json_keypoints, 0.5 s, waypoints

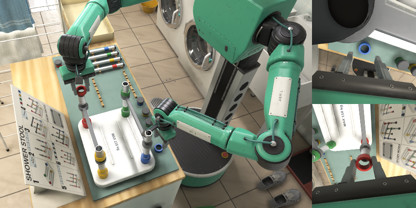R 717 -91 1115, 0 0 -100, 99 -12 0, 37. L 506 167 928, 0 0 -100, -5 -100 0, 53. Base. Camera 921 592 1906, -41 -48 -78, -82 56 8
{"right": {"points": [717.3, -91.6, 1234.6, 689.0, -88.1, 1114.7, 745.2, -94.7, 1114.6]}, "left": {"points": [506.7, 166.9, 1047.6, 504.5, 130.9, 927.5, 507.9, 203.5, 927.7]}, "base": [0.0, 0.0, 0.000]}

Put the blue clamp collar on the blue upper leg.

{"right": {"points": [720.4, -91.4, 1228.1, 697.1, -88.0, 1108.1, 743.6, -94.7, 1108.1]}, "left": {"points": [506.9, 165.0, 1043.6, 504.8, 128.9, 923.5, 508.2, 201.5, 923.6]}}
